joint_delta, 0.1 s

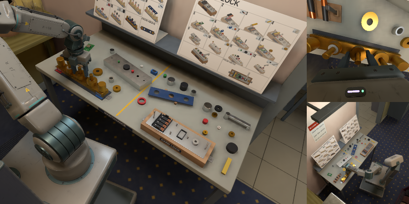R joints -79 46 -71 116 53 59 158, 453 207 57, 0 0 -100, 8 -100 0, 49. Torso joints 486. Base. Camera -171 -319 745, 65 15 -75, 34 -93 11

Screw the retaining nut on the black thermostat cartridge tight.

R500501499502502500507511 B500500500
